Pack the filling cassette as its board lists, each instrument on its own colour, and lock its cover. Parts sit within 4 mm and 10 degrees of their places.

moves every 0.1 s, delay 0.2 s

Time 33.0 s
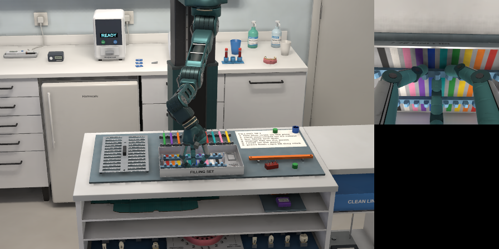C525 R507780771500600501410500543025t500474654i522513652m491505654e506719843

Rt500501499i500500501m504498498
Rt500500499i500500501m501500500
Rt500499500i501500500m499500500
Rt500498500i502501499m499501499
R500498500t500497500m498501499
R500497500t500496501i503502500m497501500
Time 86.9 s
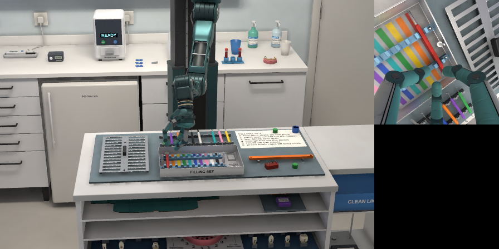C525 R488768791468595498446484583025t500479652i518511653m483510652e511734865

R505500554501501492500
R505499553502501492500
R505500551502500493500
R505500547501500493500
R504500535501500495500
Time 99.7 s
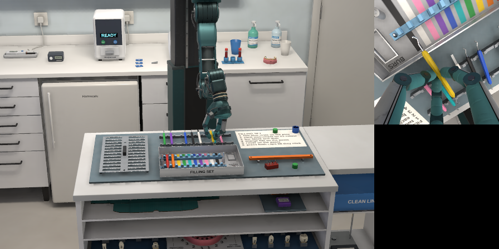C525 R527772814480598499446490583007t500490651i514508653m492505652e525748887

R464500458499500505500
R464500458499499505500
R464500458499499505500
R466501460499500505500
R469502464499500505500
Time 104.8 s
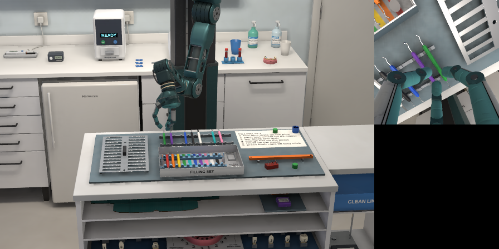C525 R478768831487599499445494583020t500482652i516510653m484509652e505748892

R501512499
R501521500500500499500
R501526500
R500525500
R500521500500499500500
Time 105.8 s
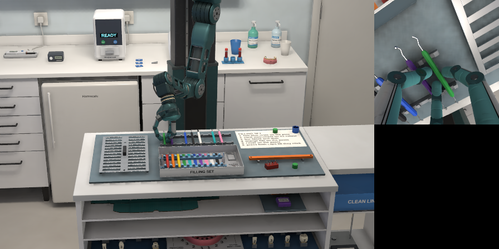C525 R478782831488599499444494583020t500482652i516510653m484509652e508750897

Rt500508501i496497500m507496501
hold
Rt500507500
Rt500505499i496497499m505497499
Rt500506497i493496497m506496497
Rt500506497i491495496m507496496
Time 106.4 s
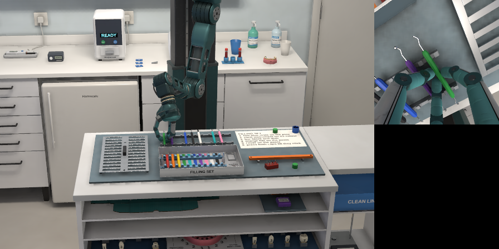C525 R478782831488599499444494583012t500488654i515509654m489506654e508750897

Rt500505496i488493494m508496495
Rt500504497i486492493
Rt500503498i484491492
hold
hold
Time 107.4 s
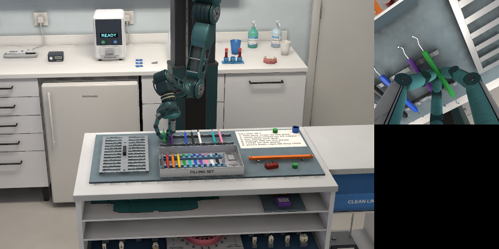C525 R479778830488599499444494583007t500491652i514508654m492505652e508750896

R522492452499501506500
R525497447499500507500
R525499447499500507500
R524500447499500507500
R524500447498500507500
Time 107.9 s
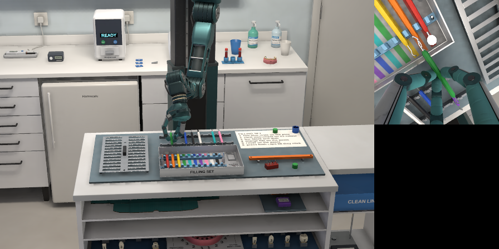C525 R488772808478598499445488583007t500491652i514508654m492505652e509744881

R523501449498500506500
R521502453499500506500
R515505465499500504500
R509507479499500502500
R503506492499500501500
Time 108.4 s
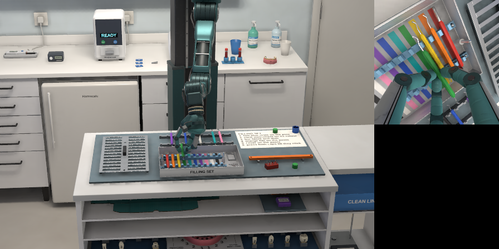C525 R499773782467594499448482583007t500491652i514508654m492504652e515733863

hold
R500500500
hold
R500501500
R500504500499500500500
R499508500
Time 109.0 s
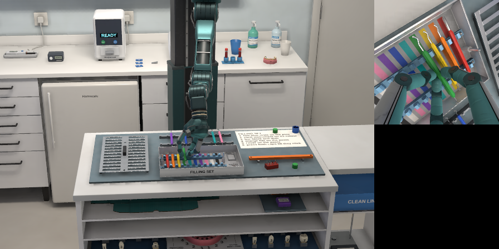C525 R500775779466594498448483583007t500491652i514508654m492505652e517729859

R500511500499499500500
R500512500
R500510500
R500507500
hold
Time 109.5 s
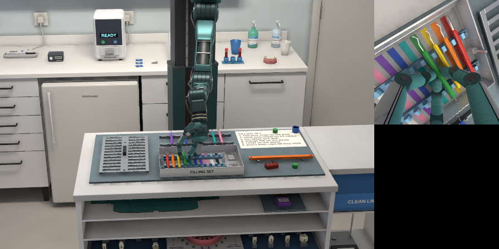C525 R500779779466594497447484583007t500491652i514508654m492505652e517731860

hold
hold
Rt500499501i498499499m499500501
Ri499500500m499500500
R499500500t500500499i500500499
Rt500499499i500500499m499500499
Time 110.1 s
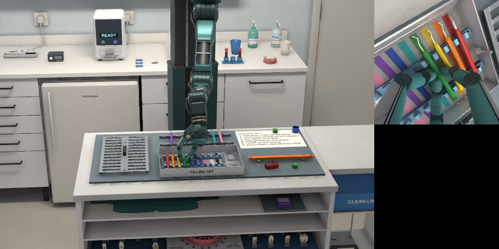C525 R500780779466594497447484583007t500490652i515508654m492505652e517731861

Rt500498499i501500499m499501499
R500499500t500497500i501501500m498501500
R501497500t500494501i504502500m494504501
R502494500t500494501m493504501
R503489500i501500499m495503500
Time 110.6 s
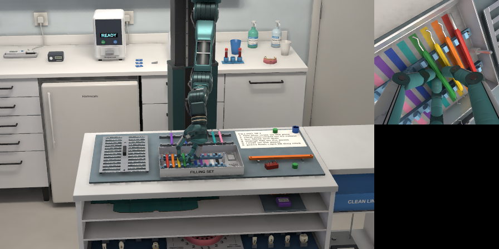C525 R500780779466594497447484583012t500488651i517510653m490506652e517731861

R503486501i498499499m498501500
R503484501t500499500i497498499
R502484503
R506483511501500498500
R511485522501500497500
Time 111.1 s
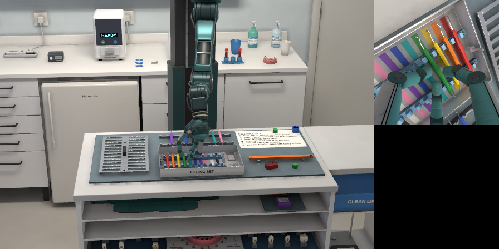C525 R501775779466594497447484583021t500482652i518510653m484509652e517731860

R517489535501500496500
R521494543501501495500
R523497548501501495500
R524499548501500495500
R524500547502500494500
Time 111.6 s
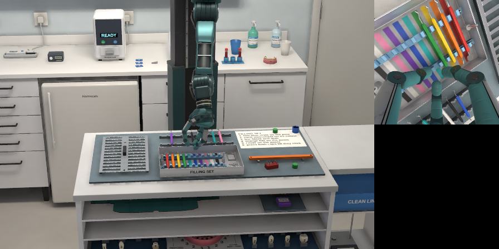C525 R508768792471596497446486583020t500482652i516509652m484509652e519737868

R523500547502500494500
R524500547502500494500
R524500547501500494500
R523500545501500495500
R520500541502500495500
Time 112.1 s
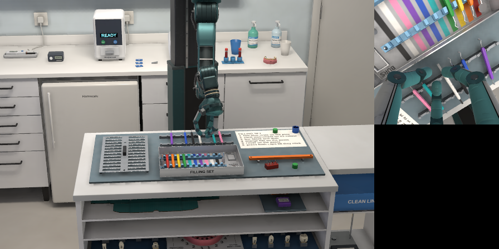C525 R521768816480598498445491583020t500482652i516509652m484509652e523748886

R515500531502501496500
R509500520
R505500509501500499500
hold
hold
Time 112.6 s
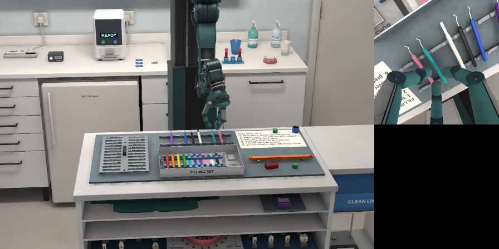C525 R530768834488599499445494583020t500482652i516509652m484509652e524752899

hold
R499505500
R499512500
R500521500
R501526499499501500500
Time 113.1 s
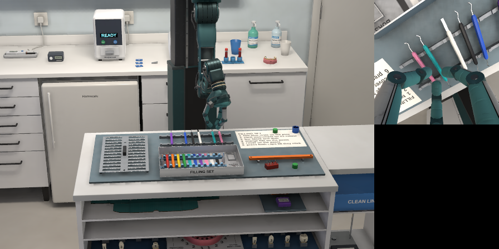C525 R531768834488599500445494583020t500482652i516509652m484509652e524752900

R501525500
R500521500
R500514500
R500509500
R500504500
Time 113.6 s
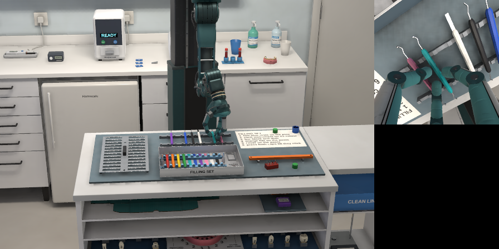C525 R531780834488599499445494584020t500482652i516509652m484509652e524753907

hold
hold
Rt500508500i496498500m507496500
hold
hold
Rt500505500i495497500m505497500
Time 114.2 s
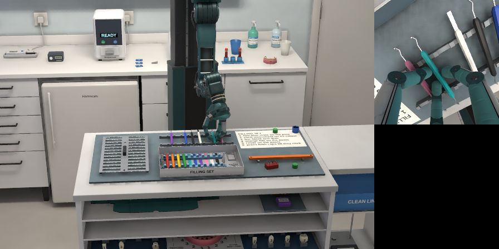C525 R531782834488599499445494584018t500483652i516509652m485508652e524754908

Rt500506500i493496499m506496499
Rt500506499i490494497m507496498
Rt500506498i488493495m507496497
Rt500504496i486492492m507496495
Rt500503495m505497495
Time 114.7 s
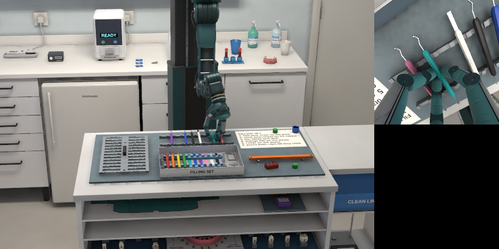C525 R531782834488599499445494584008t500490654i515509655m491505654e524754908

hold
hold
hold
R500493500
R499486499
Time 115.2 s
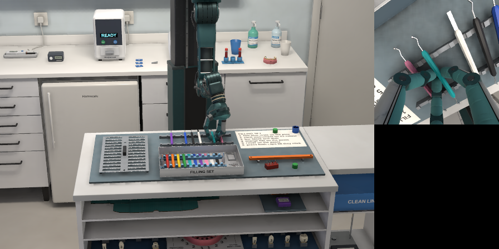C525 R531782834488599499445494584007t500490651i514508654m492505652e524754908

R497480491500500501500
R493478482500500502500
R487483468500500504500
R482490458500500505500
R480496452500500506500
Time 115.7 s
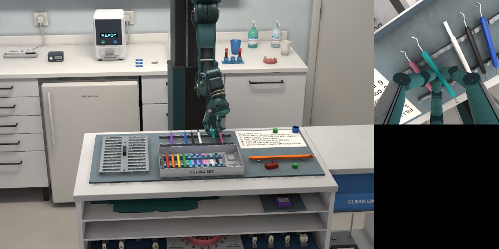C525 R529775831487599499445494584007t500490651i514508654m492505652e524752902

R479499451499500506500
R479500451499499506500
R479500451499499506500
R479499451499500507500
R479500451499500506500
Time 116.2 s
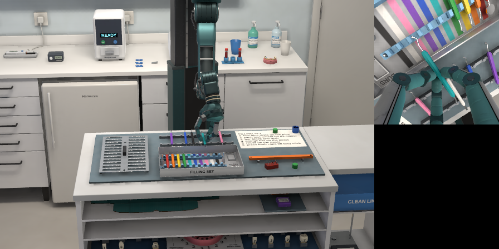C525 R519772808477597499446488583007t500490651i514508654m492505652e523745881

R481501453498499506500
R483503458498499505500
R488505471
R492506483499500502500
R497505493
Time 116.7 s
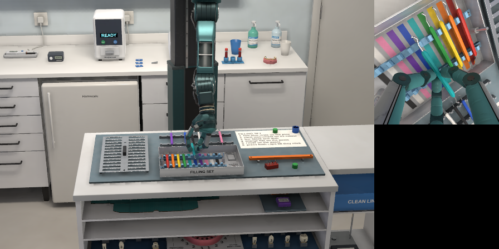C525 R508773784467594499447483583007t500490651i514508654m492505652e520733863

hold
hold
hold
R500505500
R500509500499500500500
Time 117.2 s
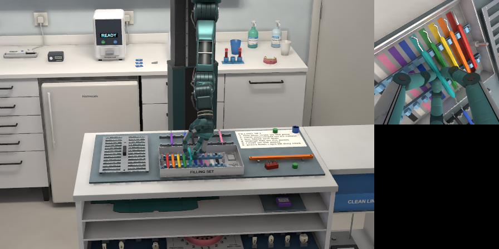C525 R506774779466594498447482583007t500490651i514508654m492505652e520730860

R500512500
R500512500
R500510500
R500506500
R500502500
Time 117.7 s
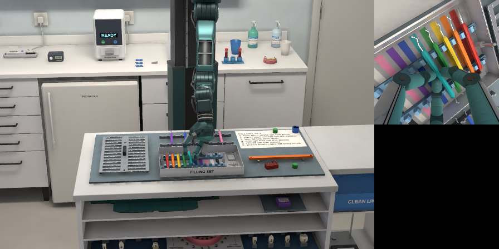C525 R506779779466594497447483583007t500490651i514508654m492505652e520731861

R500501500
hold
hold
Rt500500502i498499499m500500501
Rt500500501i499500500
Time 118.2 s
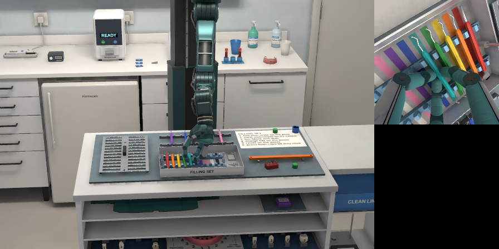C525 R506781779466594497447483583007t500490651i514508654m492505652e520732861

Rt500500499i500500499m500500499
R499499500t500499499i500500499m499500499
Rt500498499i501500499m498501499
Rt500497500i501501500m497502500
R501498500t500495500i503502500m496502500
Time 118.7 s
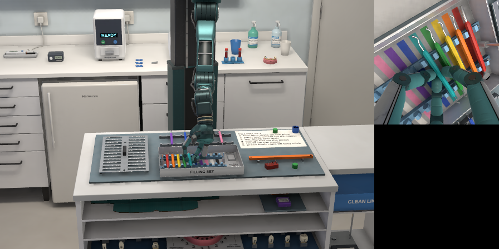C525 R506781779466594497447483583010t500490651i516509654m491505652e520731861

R502494500t500497500
R503489500
R503485501t500499501i499500500m498501501
R503484501t500498501i498499499m498501501
R501484503500500499500t500497501m498501501
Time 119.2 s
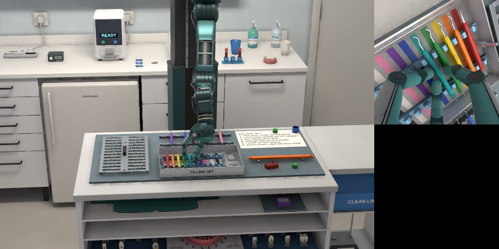C525 R506778779466594497447483583018t500485651i519511654m487508652e520731861

R498483513501500498500i498499499m498501500
R496484526501500497500
R494489540501500495500
R493494550501500494500
R492498554501500493500
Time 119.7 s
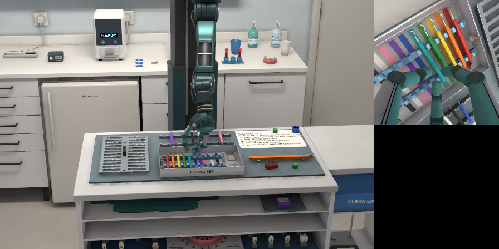C525 R506770784468595497447484583020t500482652i517510653m484509652e519733863

R492499554501500493500
R492500554502501493500
R492500554502501493500
R492500552502500494500
R493500547502500494500
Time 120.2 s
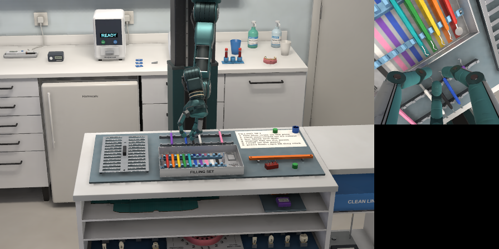C525 R503768811479598497445491583021t500482652i517510653m484509652e516745882

R495500536
R497500523501500497500
R499501510
hold
R500500500
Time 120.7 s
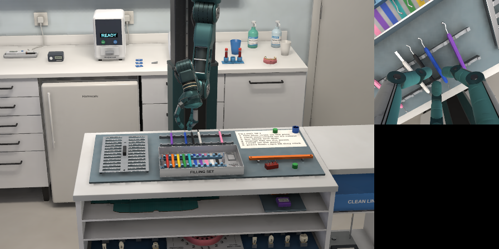C525 R501767832488599498444494583021t500482652i516510653m484509652e515751896

hold
R500500500
R500505500
R500511500500501500500
R501520500
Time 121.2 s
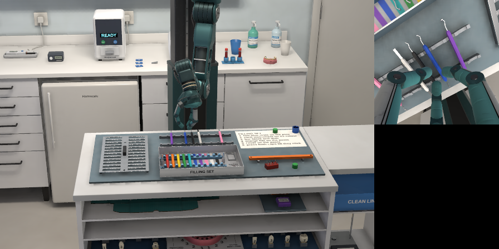C525 R501768833488599499444494583021t500482652i516510653m484509652e515751896

R501526499501501500500
R501525500
R500520500
R500514500
R500509500
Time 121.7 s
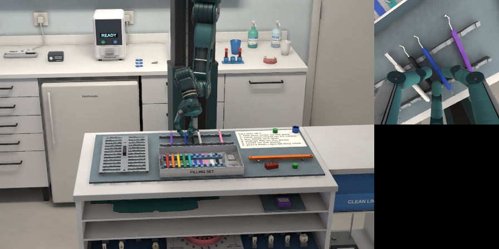C525 R501777832488599500446493584021t500482652i516510653m484509652e517752901

R500504500
hold
hold
hold
Rt500508501i496497500m507496501
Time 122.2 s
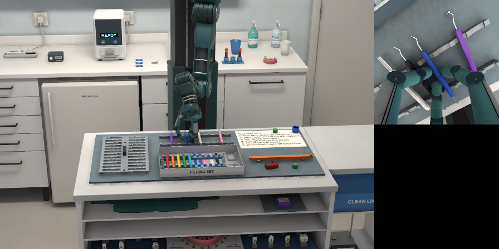C525 R501782832488599500446494584021t500482652i516510653m484509652e517753903

hold
Rm506496500
Rt500505499i496498499m505497499
Rt500506498i493496498m507496497
Rt500507497i491495496m508496496
Rt500506497i488493495m507496496
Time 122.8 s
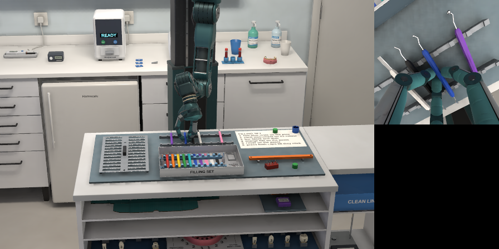C525 R501782833488599500446494584010t500489653i515509654m490506653e517753903

Rt500504497i486492493m506496496
Rt500503497i484491491m505497496
hold
hold
hold
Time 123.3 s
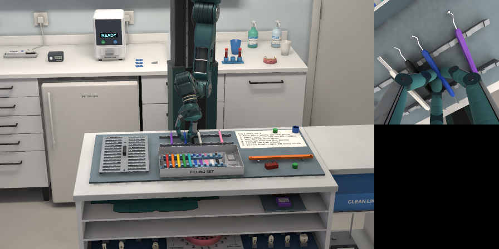C525 R501782832488599500446494584007t500491652i514508654m492505652e517753903

R500493500
R500485498
R503479488499500502500
R506478476499500503500
R509484462500500505500
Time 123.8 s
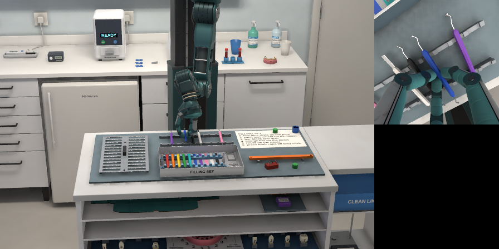C525 R501778832488599500446494584007t500491651i514508653m492505651e517752902

R511491451500500506500
R512497446499500507500
R513499445499500507500
R513500445499499507500
R512500445498499507500
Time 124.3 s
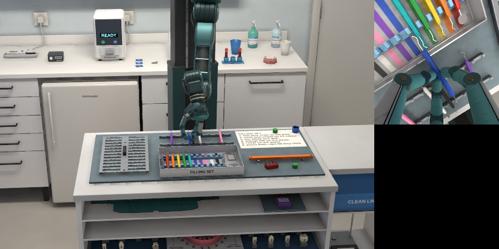C525 R505772810478598499447489584007t500491651i514508653m492505651e517747884

R511501447498499507500
R510503452498500506500
R508505465498500504500
R505507480499500502500
R501505492
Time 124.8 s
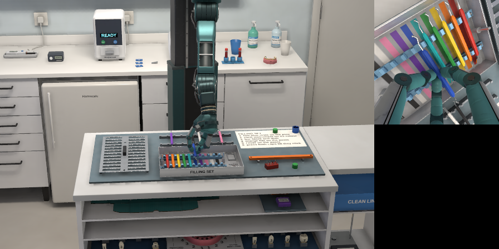C525 R510773783467594499448483584007t500491651i514508653m492505651e521734864

R500502498
hold
hold
R500504500499499501500
R500509500
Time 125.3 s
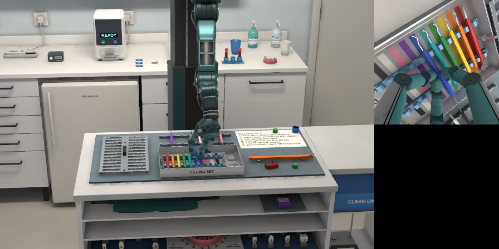C525 R511775780466594498448483584007t500491651i514508653m492505651e522731860

R500512501
R500512500
R500510500
R500506500
R500503500
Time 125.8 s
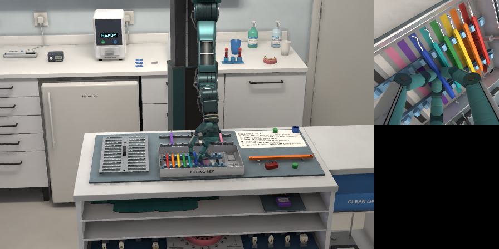C525 R511779780465594497447483583007t500491651i514508653m492505651e522732862

hold
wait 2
Rt500500501i499499500m500500501
Rt500499500i499500500m501500500
Ri501500500m499500500
Rt500498499i500500499m499501499
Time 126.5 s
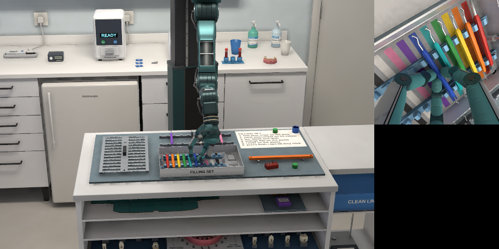C525 R511781780465594497447483583007t500490652i515508654m492505652e522732862

R499499500t500498500i501501499m498501499
Rt500497500i502501499m497502500
R500497500t500494501i503502499m493504501
R502494501i502501499m494503501
R503489501t500496501i499500500
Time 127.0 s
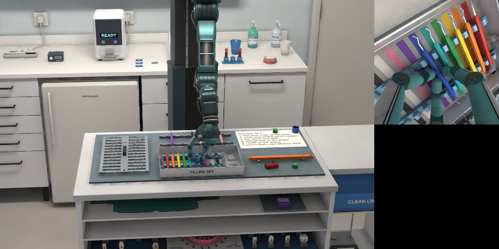C525 R511780780465594497447483583012t500488651i517510653m490506651e522732862

R504486501
R502483500t500499500i498499500
R499483502500500499500
R492483513501500498500
R485484527501500496500
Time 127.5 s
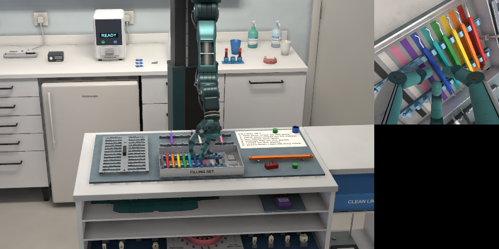C525 R512775780465594497447483583021t500482653i517510653m484509652e523732861

R478489540501500495500
R474494548501500494500
R472498551501500494500
R472499551501500493500
R471500550502500493500
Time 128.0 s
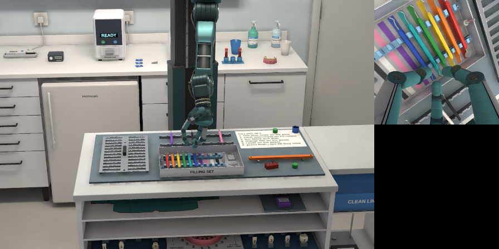C525 R504768795472596497446487583021t500482652i517510653m484509652e518739870

R471500550502500493500
R472500549502500494500
R475500546502501494500
R481500535502501496500
R488500522501500497500
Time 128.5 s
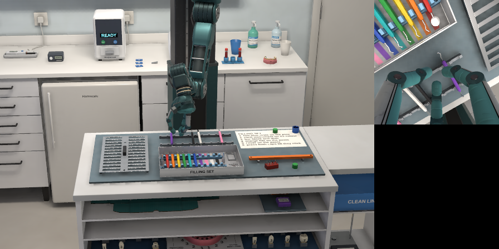C525 R491768821483599498444492583021t500482652i517510653m484509652e510747887

R494500510
hold
R500501500
hold
R500501500
